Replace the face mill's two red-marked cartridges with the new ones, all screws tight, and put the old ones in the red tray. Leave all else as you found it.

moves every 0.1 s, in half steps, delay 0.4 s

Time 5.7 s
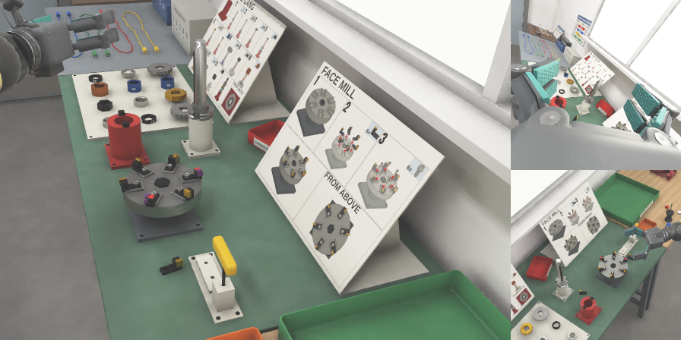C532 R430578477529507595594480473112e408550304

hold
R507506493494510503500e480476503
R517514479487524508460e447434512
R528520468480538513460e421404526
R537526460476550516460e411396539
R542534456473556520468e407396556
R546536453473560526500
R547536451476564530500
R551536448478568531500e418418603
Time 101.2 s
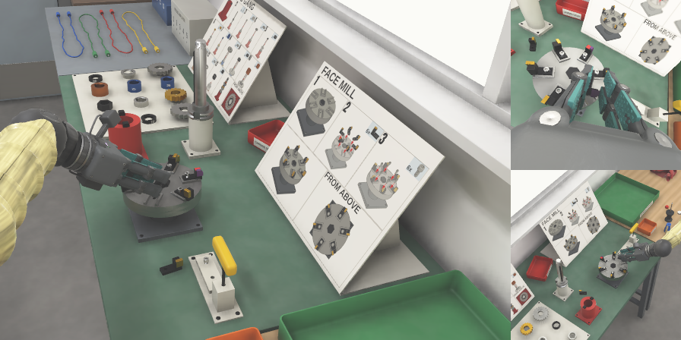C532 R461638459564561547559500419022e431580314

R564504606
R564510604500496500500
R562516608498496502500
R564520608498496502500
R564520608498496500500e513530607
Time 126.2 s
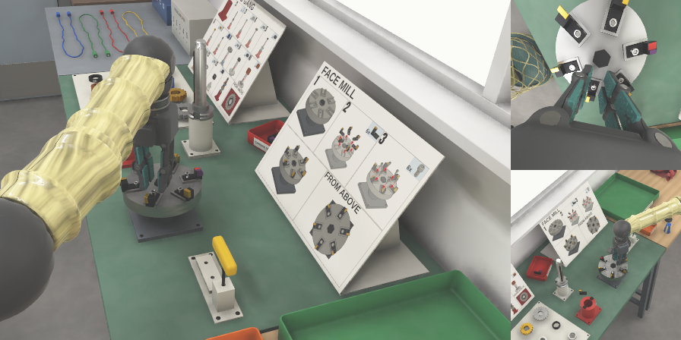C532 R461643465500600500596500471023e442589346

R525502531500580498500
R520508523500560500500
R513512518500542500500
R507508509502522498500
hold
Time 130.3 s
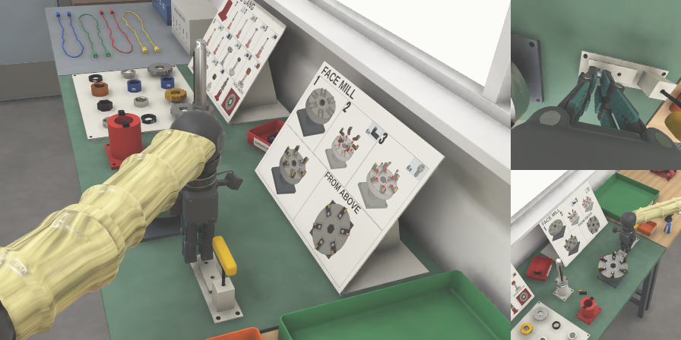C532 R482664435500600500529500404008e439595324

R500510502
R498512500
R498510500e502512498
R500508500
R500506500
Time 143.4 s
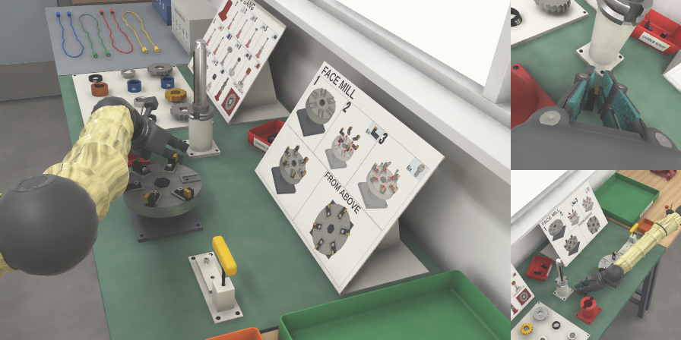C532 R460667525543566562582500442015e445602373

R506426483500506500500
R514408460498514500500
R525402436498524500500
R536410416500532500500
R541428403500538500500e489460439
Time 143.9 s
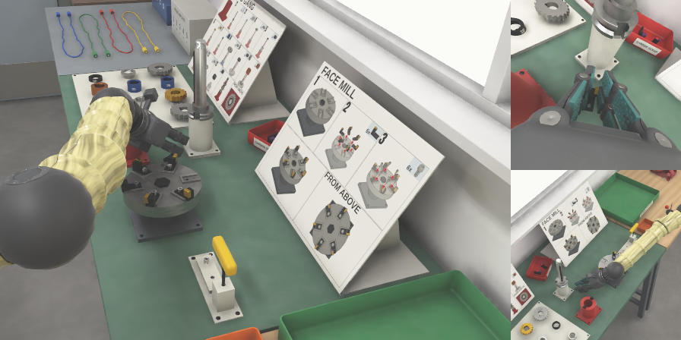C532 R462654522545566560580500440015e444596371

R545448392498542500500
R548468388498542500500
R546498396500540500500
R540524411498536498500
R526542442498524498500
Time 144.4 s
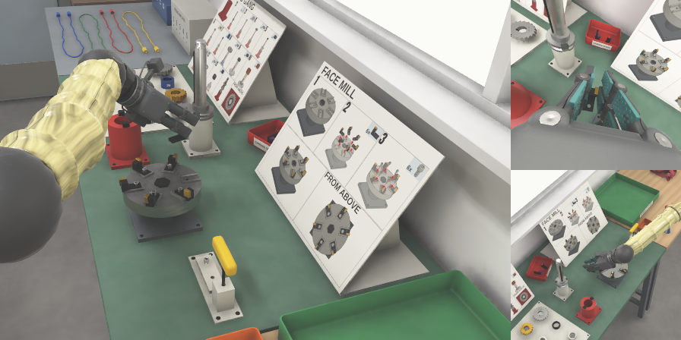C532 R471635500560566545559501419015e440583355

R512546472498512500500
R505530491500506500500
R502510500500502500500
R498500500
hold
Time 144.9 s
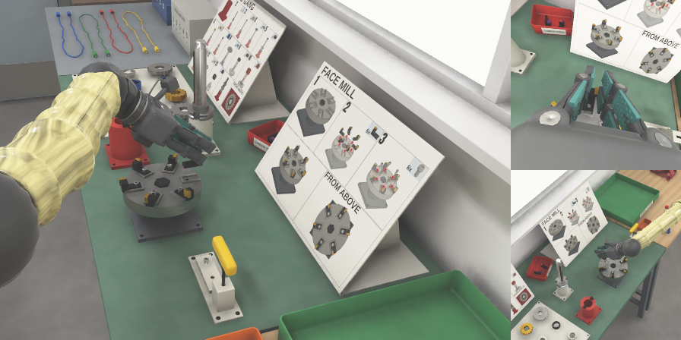C532 R480642480570566527536500407015e440583346

R500500500
R500504500
R498508500
R498510502
R500512502
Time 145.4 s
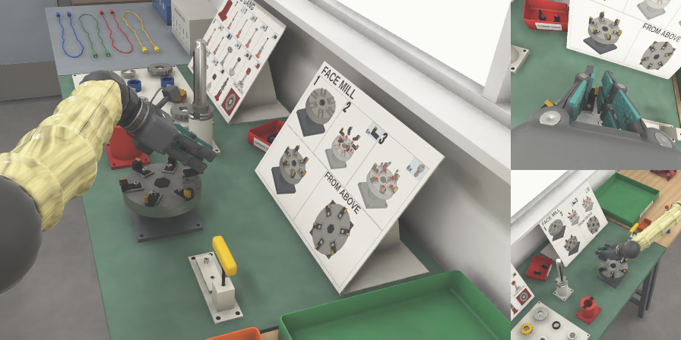C532 R480642480570566527536500407015e440584346

R500512500
R500510500
R500508500e504512499
R498508500
R500500500
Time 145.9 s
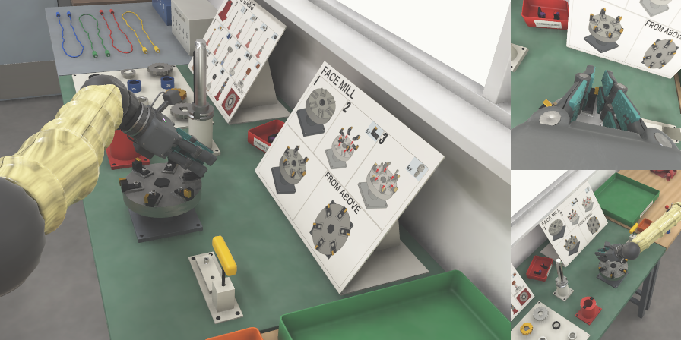C532 R480645480570566527536500407015e440585346

hold
hold
hold
hold
hold
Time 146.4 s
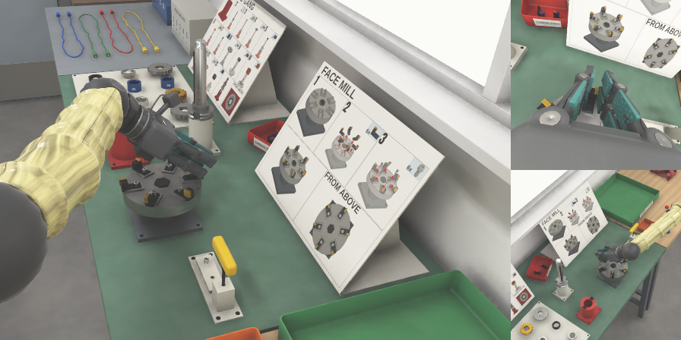C532 R480645480570566527536500407015e441586346

hold
R498500500
R496500499
R493500497
R493500497
R494500499
R500500500
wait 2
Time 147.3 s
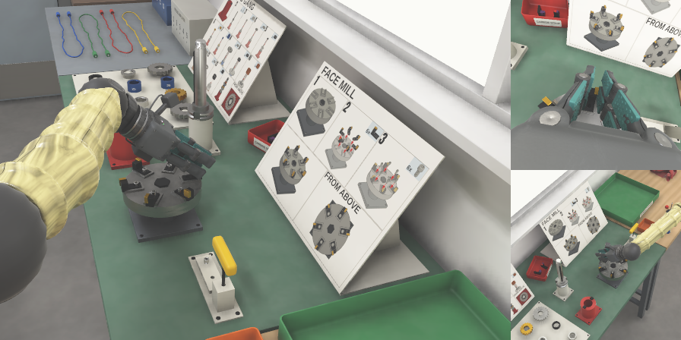C532 R479645479571565527536500407015e441586346

hold
hold
hold
R500500500500500500510
hold
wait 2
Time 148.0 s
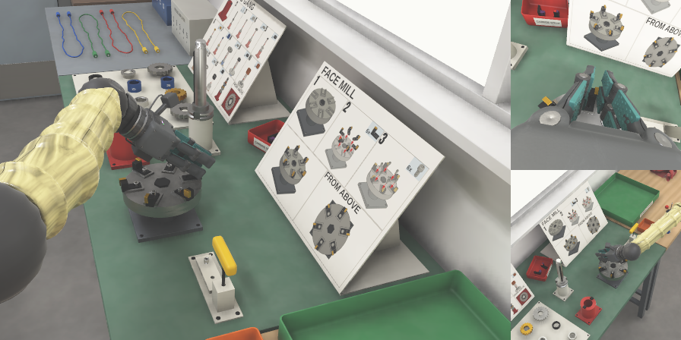C532 R479645479570566527536500407015e441586346

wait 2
R498482500
R500464498498500502496
R499454482495500511500
R502456457491502522500
R505470424485504538500
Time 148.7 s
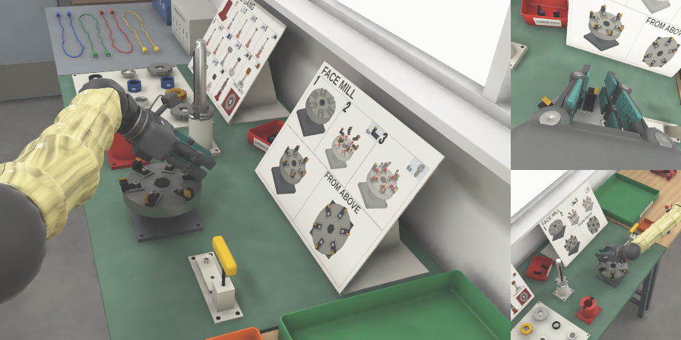C532 R479644479570566527536500407026e440585345

R507492398481506553500e489502437
R508516390480506559500e495520440
R509538392478504560500e499530450
R508558402480504555500e502538461
R507572412483504549500e506544473
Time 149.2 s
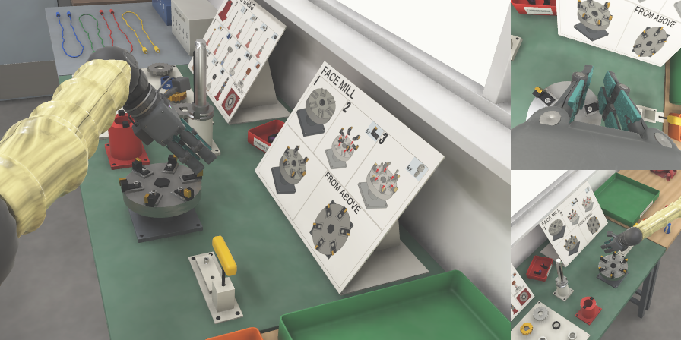C532 R480636461545588516533500406022e437581334

R507582434487504536500e510548482
R504582455492502525500
R501568476494500515500
R501548490
R500526498
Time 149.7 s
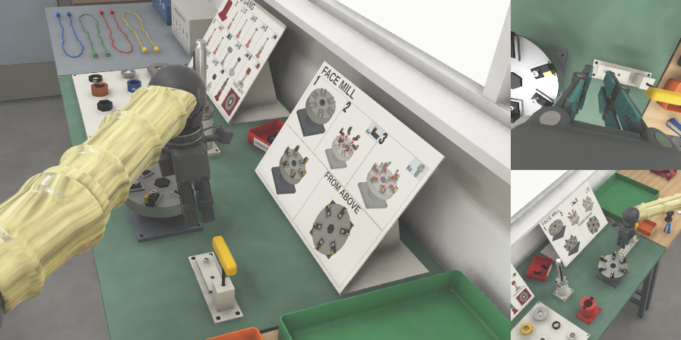C532 R482651439507600503530501405022e438592324

hold
hold
hold
hold
hold
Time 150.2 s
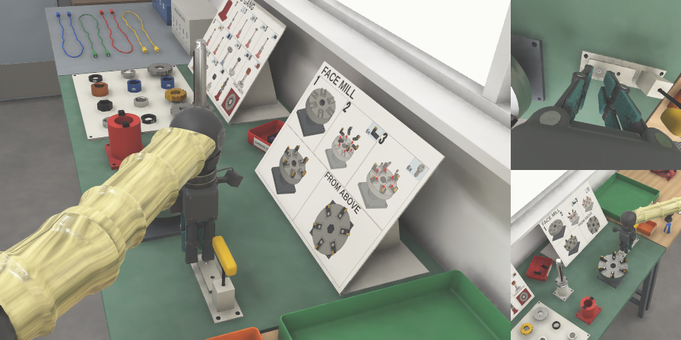C532 R482663435500600500530500405022e439597324

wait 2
R498510502
R498522502
R500524500
R500518500500502500500
R500512500
R500506500500500500478
hold
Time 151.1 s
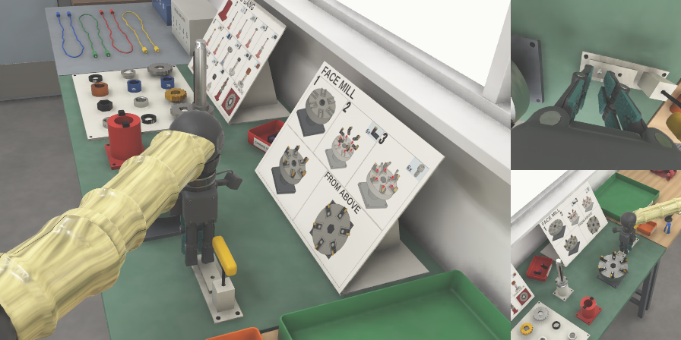C532 R482666436500600500530500405022e440598324

hold
hold
hold
hold
R498496500
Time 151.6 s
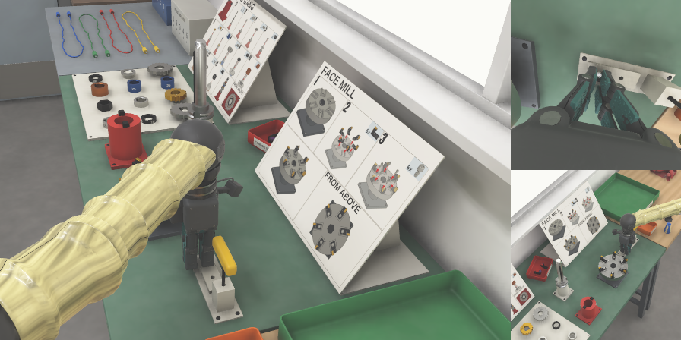C532 R482668436500600500529500404008e440598324

R498490502
R498482502
R498472502
R499456506
R494438517
R487422538498498500500e501470532
R481414561498496500500
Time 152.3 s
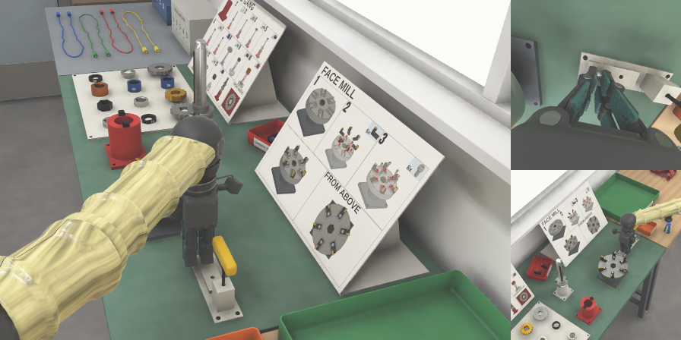C532 R482665436500600500529500404008e439597324

R473420581500496500500
R471432591500496500500
R468448598500496500500
R468466602500494500500e505482588
R471496593
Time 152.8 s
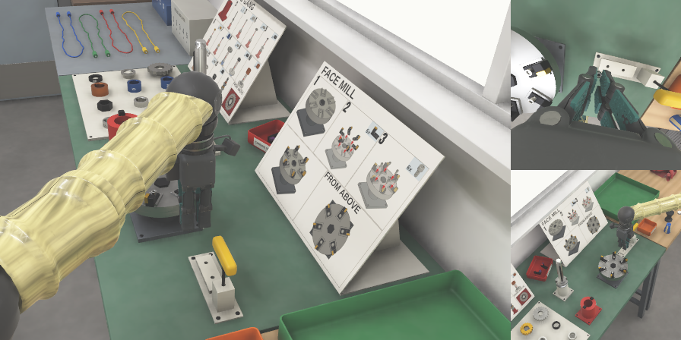C532 R479646446500600500531500405008e440588335

R477522576502496500500
R484536545
R495536519
R499524504
R498508500500500500500
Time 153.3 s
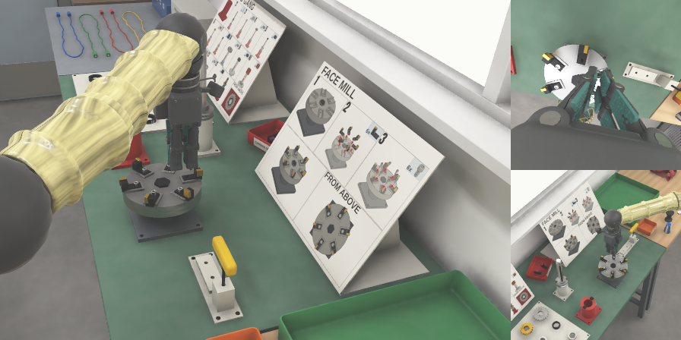C532 R471638472500600499535499406008e441583357

R498500500
hold
hold
R500504500
R500506500
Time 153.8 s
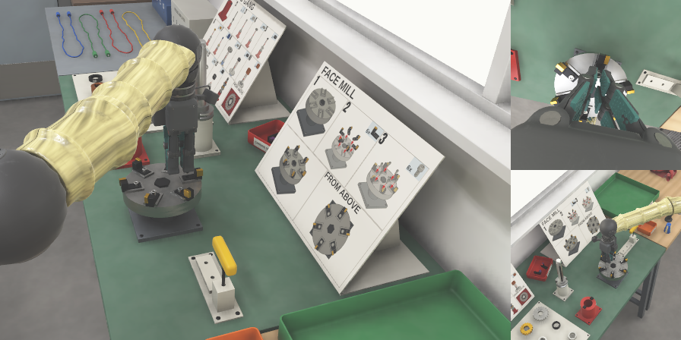C532 R469644476500600500536500407008e441585360

R500508500
R500510498
R498512498
R498510500
R500510502
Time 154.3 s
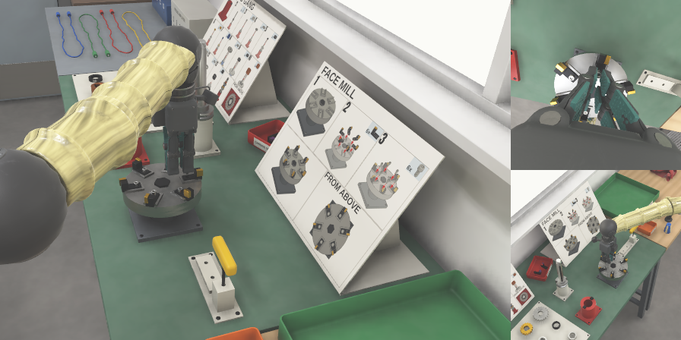C532 R470645476500600500536500407008e441586360

R500508500
R500504500
hold
hold
R498502500500500500514
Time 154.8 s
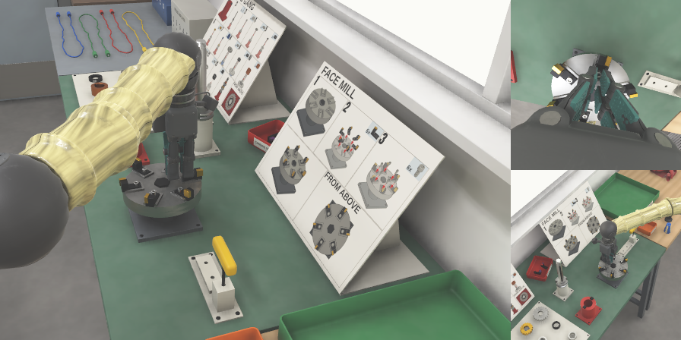C532 R470648476500600500536500407008e442587359

hold
hold
hold
hold
R500498502
hold
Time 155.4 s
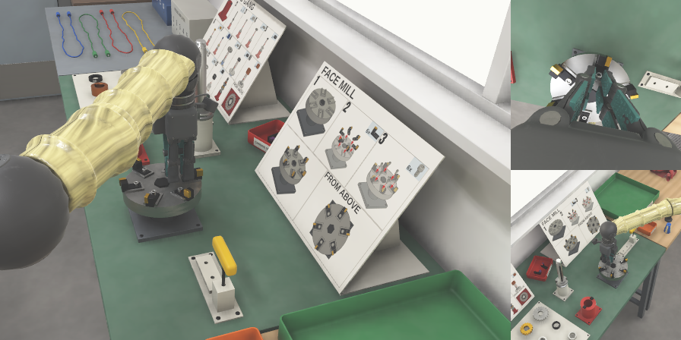C532 R469649476500600500536500407023e442587359

hold
hold
R500484500
R501468496500498500500
R506456483500488500500
R513456464500474500514
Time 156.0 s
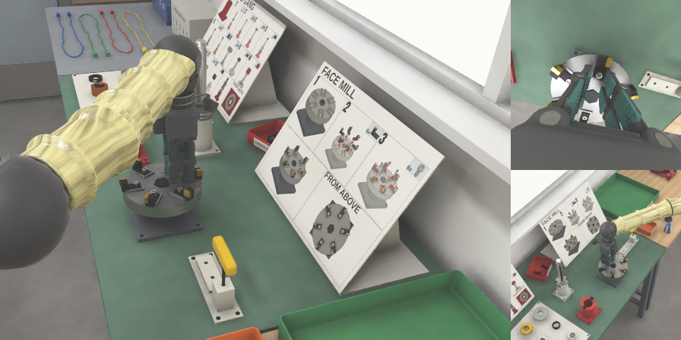C532 R469648476500600500536500407023e442587359

R525460436500454500500e498504444
R536464412500436500500
R542474399500426500500
R542480397500424500500
R541486395498424500500
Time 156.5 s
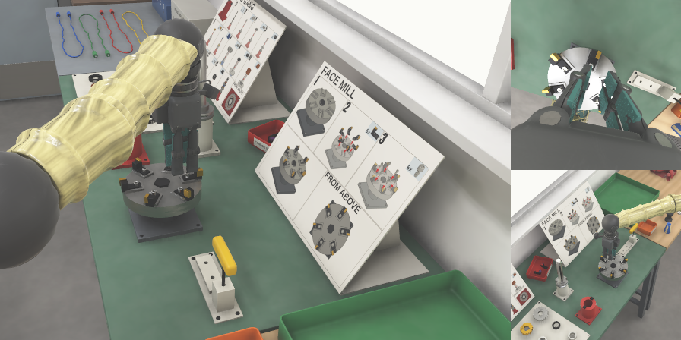C532 R474637465500600500560500420036e441585352

R541492395498424500500e491524421
R541496395498422500500e489528423
R542502397498424500500
R537506408498432500500
R531510423500442500500
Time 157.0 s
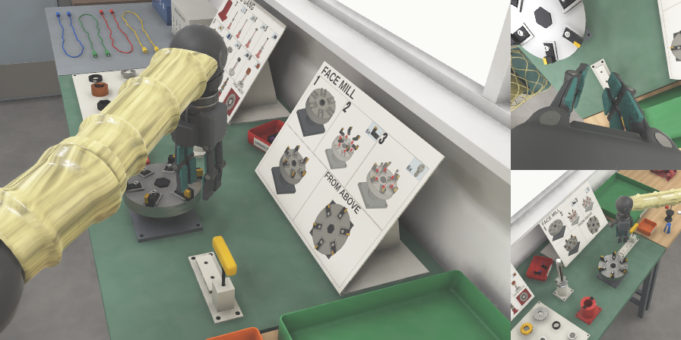C532 R484633439500600501596500473036e439589329

R522516444500458500500
R513520466498474500500
R506512485498488500500
hold
R498498500500500498500
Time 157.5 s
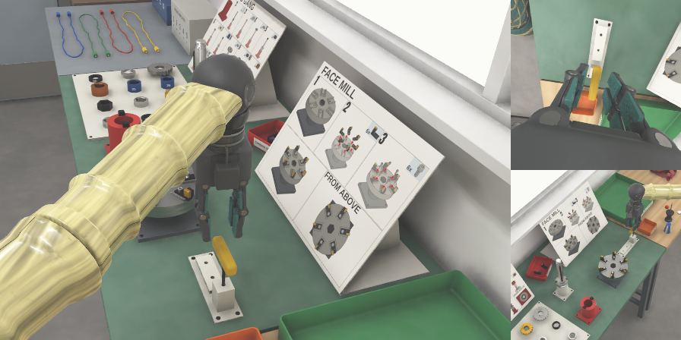C532 R494635415500600501595500531036e435595312

R498500502
R500502502
R500514502
R500528500
R500534500
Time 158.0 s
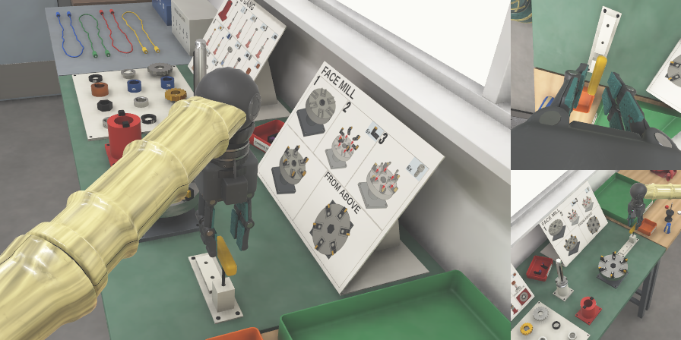C532 R495637413500600500593500536036e434596311

R500532502e504522497
R498526502e504518499
R498520500
R498510500
R498504500500502500464
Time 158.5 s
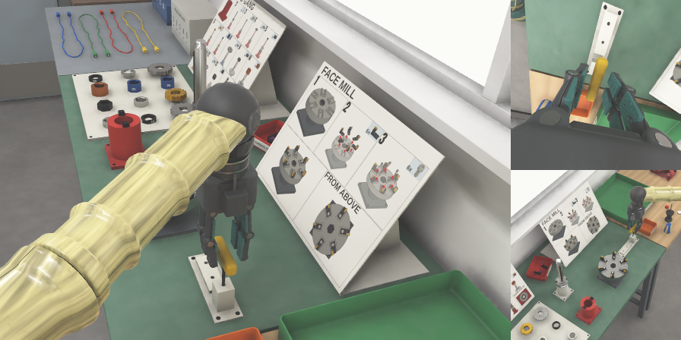C532 R495644413500600500593500536037e435599310

hold
R500500500
hold
hold
hold
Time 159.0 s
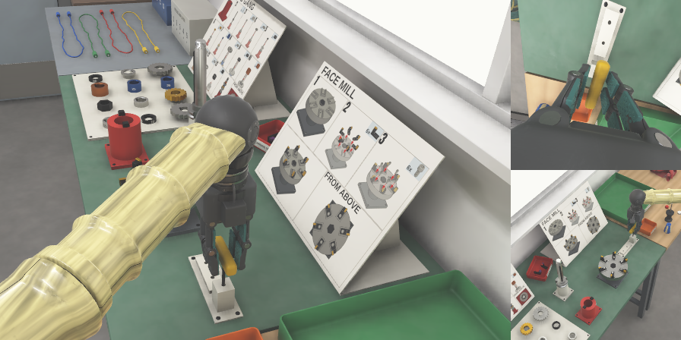C532 R495647413500600500593500536017e435601310

R498490502
R498480502
R498466500
R498456500
R500450502
R499444504500496500500
R492444517500484500500
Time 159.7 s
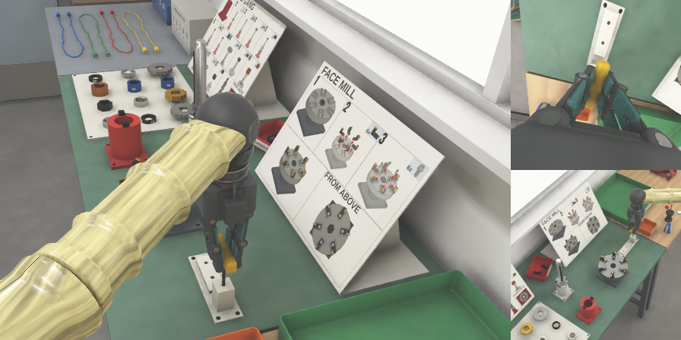C532 R495644413500600500594500535017e435599310

R485448538500466500500
R477452568498440500500e516486554
R469456591498416500500
R465464604498404500500
R463468608500402500500
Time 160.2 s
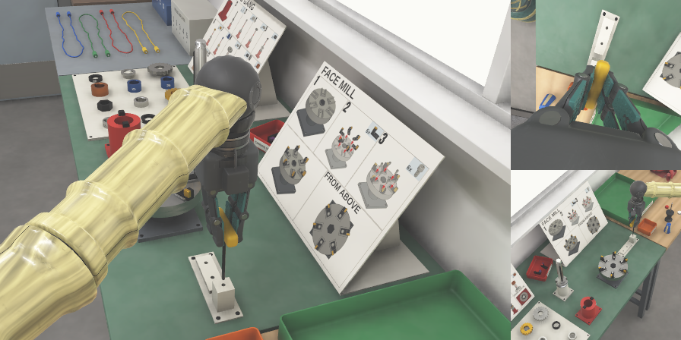C532 R493629417500600501588500548017e435593314

R463476608500400500500e508466584
R463482608500398500500e504468584
R461484609502398500500
R461490607502400500500
R467496596500410500500
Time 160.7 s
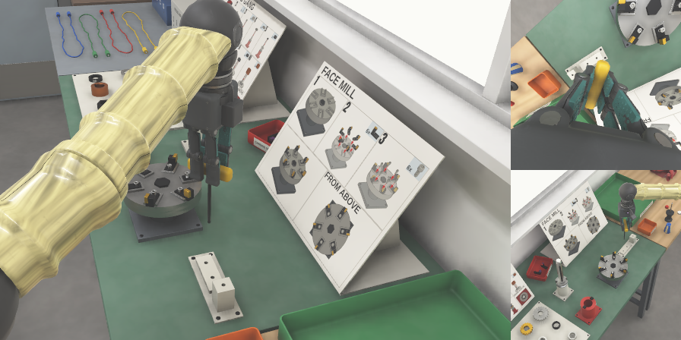C532 R484619445500600499518501598017e440587337

R472502583500422500500
R478510560502442500500
R487516538502462500500
R494510517502482500500
hold
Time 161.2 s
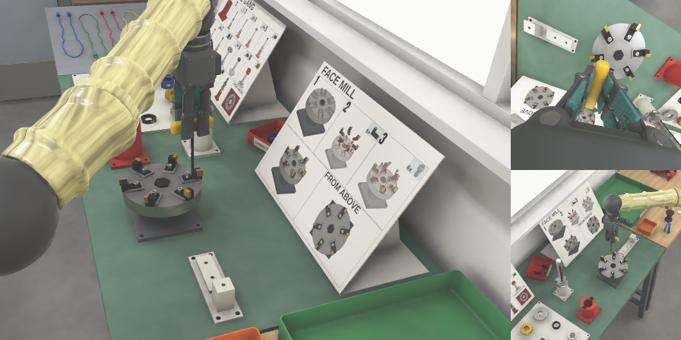C532 R476617470500600499440501580017e441585361

R498500500
hold
hold
hold
R500506500
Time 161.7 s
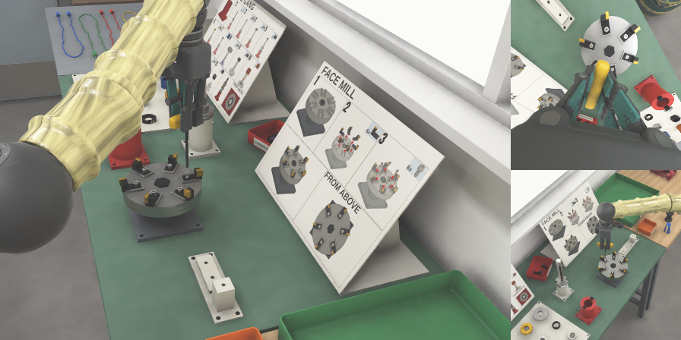C532 R473619478500600500422500563017e441587364

R498514498
R498514498
R500510500
R500508500
R500510500
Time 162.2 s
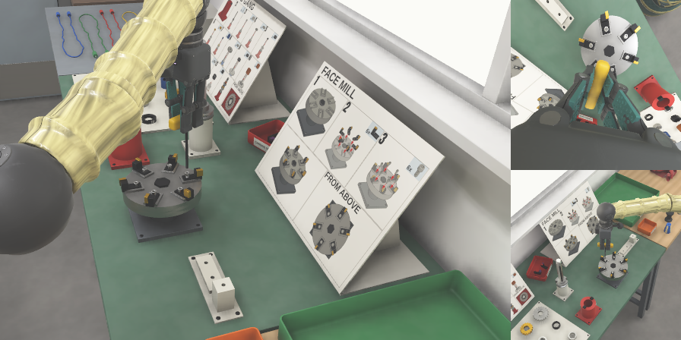C532 R473621478500600500422500563017e442587364

hold
hold
R498502500500542500500
R498502500500586500500e498492498
R498502500500600500500
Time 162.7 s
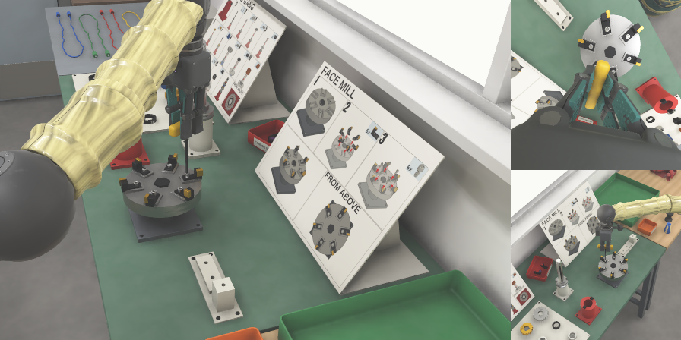C532 R473623477500600500422500563017e442588364

R498502500500600500500
R498502500500600500500
R498502502500600502500
R498502502500600502500
R498502502500602502500e496486503
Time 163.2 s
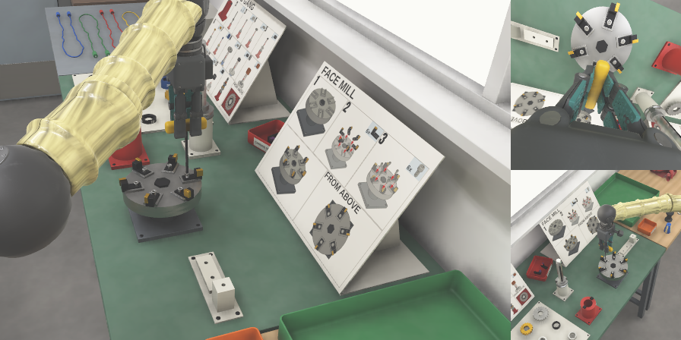C532 R473623477501600500492500600017e441585363

R498502502500602500500
R498502502500600502500
R498502502500600502500
R498502502500600500500
R498502502500600500500e492482501
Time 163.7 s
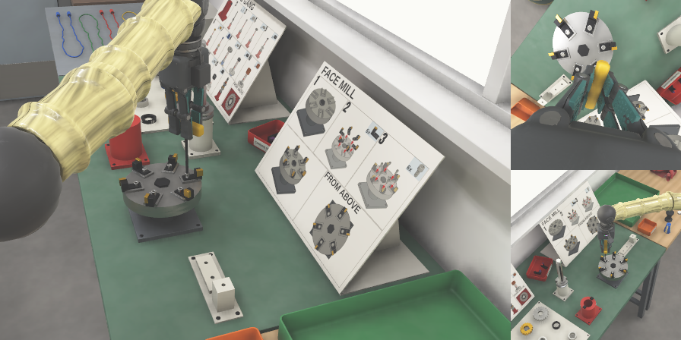C532 R473623477501600500571499570017e439580363

R500502500500600500500
R500502500502602502500
R500502500502602500500
R498502502500600500500
R500502502498602500500e491480505
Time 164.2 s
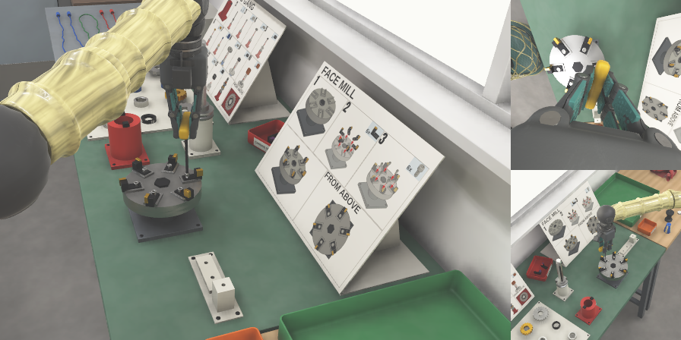C532 R473624477500600500598499481017e437574363

R500502502500604500500
R500502500500604500500
R500502500500604500500
R500502500500606500500
R498502500500606500500
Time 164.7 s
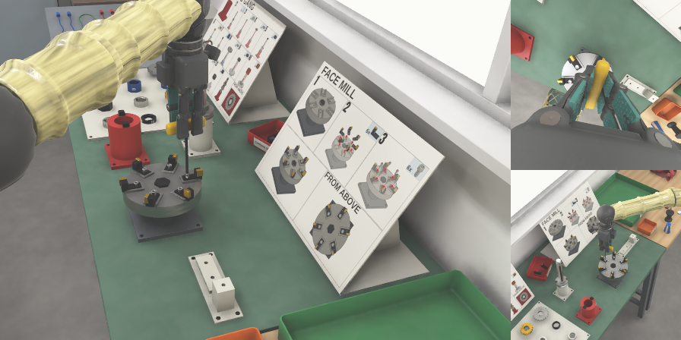C532 R473624477500600500539500408017e434567364

R498502500500606500500
R498502500498606500500
R498502500498606500500
R498502500498604500500e480472513
R498502500500600500500
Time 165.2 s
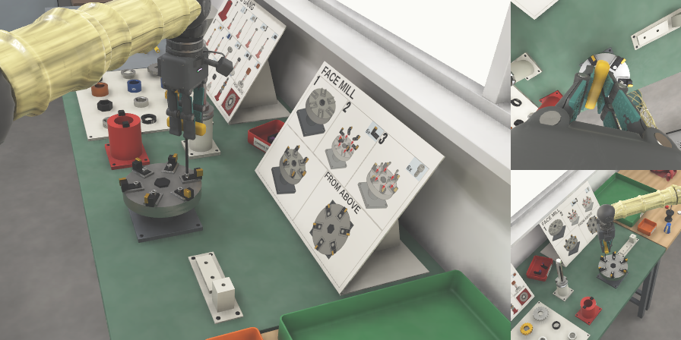C532 R473624477500600501434501425017e429559365

R498498500498558500500
R498492500498508500500
R500488500498476502500
R500488500500458502500
R500494502500432500500
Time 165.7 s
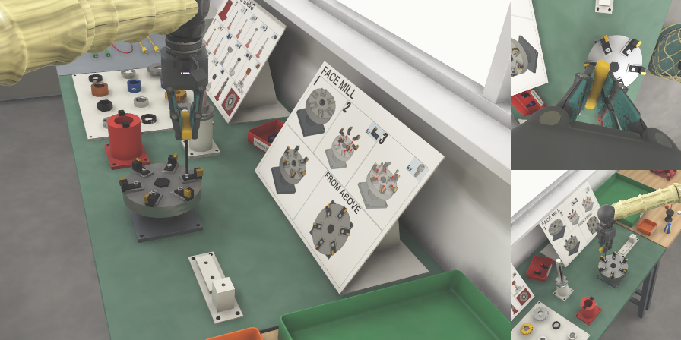C532 R473624477501600500400501491017e424551368

R500500502500408500500
R500500500500398500500
R500500500500394500500
R498498500500394500500
R498500500500394500500
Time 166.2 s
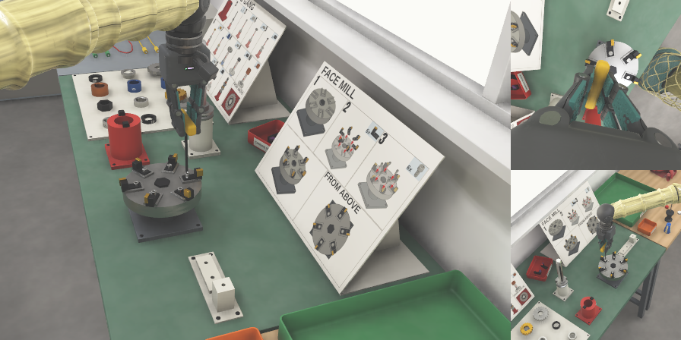C532 R473622477500600500424500435017e427555367

R500500500500394500500
R500500500500394502500
R498500502500396500500
R498502502500396500500e518534497
R500500500500396500500
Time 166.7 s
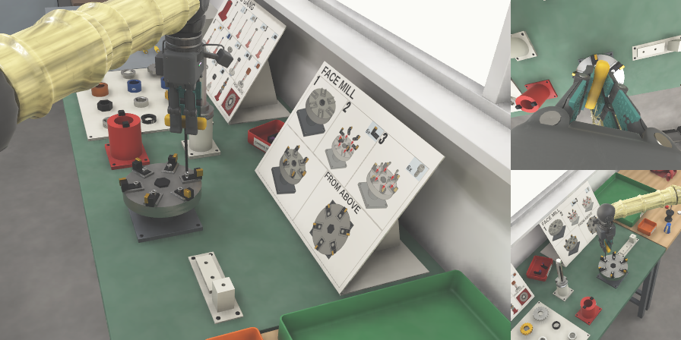C532 R473622477500600500516500401017e432564364

R500500500500398500500
R498498500500398500500
R498500500498400500500
R500500500498400500500
R500502500500400500500
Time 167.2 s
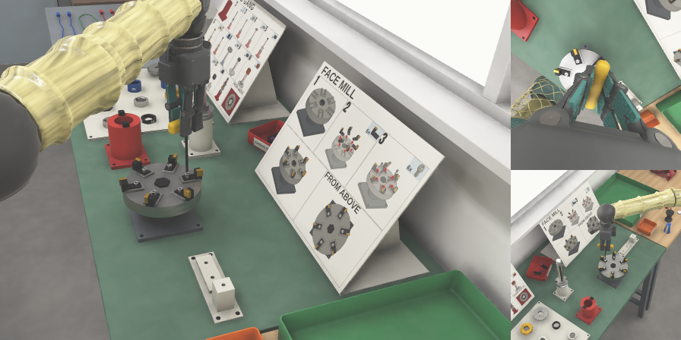C532 R473622477500600500591500460017e436572363

R498500500500400500500
R498498500500400500500
R500500500500400500500e510528501
R500500500500400500500
R500500500498400500500
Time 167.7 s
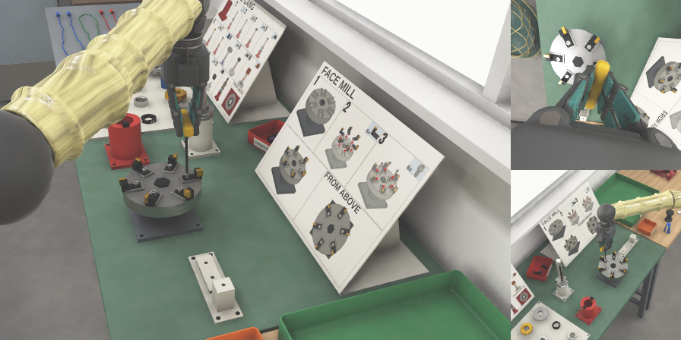C532 R473622477500600500585500552017e438578363

R498500500498400500500
R498500502500398500500
R500500500500398500500
R500500500500400500500
R500500500500408500500
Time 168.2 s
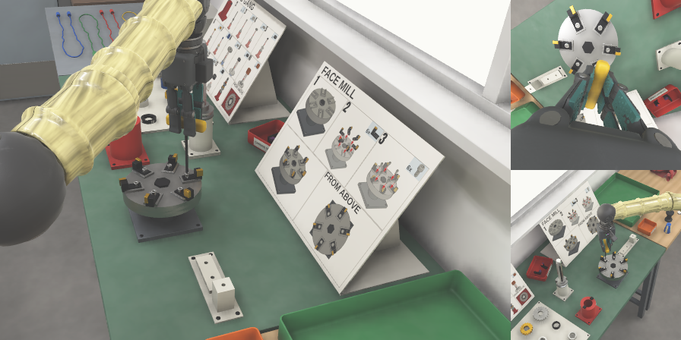C532 R473622477500600500505500600017e441583363

R500500500500442500500
hold
hold
hold
R498502502
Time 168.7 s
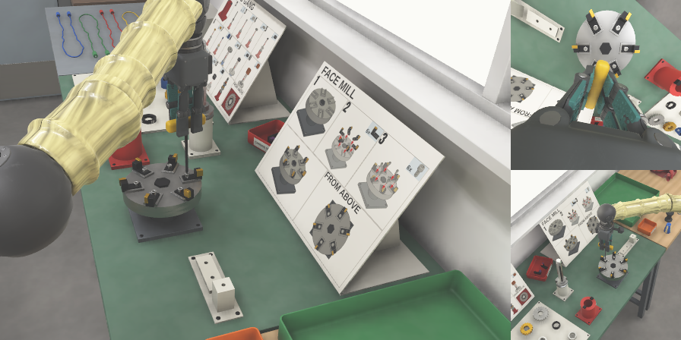C532 R473622477500600500437500577017e442587363

R498504502
R500508500
R500508500
R498506500500498500500
Re502506502
hold
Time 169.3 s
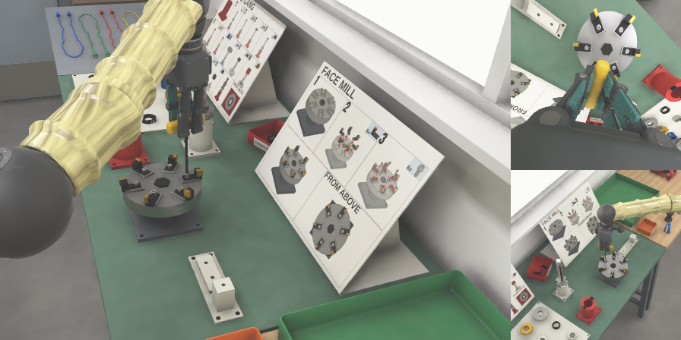C532 R473624477500600500437500577017e442587364

hold
R498502502500544502500e483448496
R498502500500588500500e473420496
R498502500500602500500
R500502500500602500500
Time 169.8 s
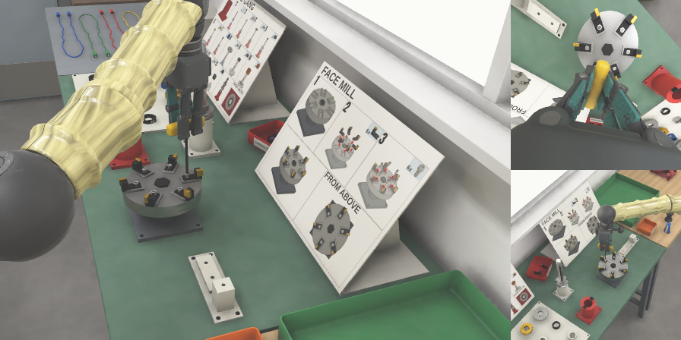C532 R473624477500600500440500580017e442588363

R500502500500602502500
R498502500500602500500
R498502502498602500500
R498502502498602502500
R498502502500602502500
